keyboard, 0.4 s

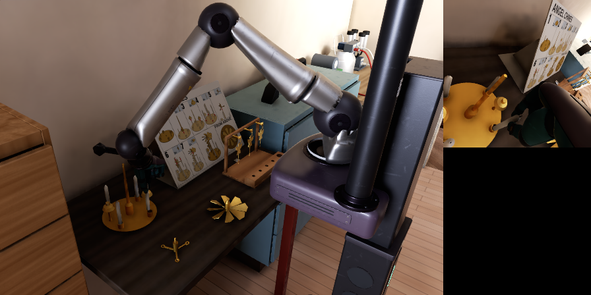R -214 623 870, 0 100 0, 13 0 99, 0, tips 15 36 124, 16 57 125, 7 45 63, -10 43 56, -22 42 51. Base. Camera 740, 1 49 87, 100 -2 0

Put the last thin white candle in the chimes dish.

> d1 f3 w1 i1 l1
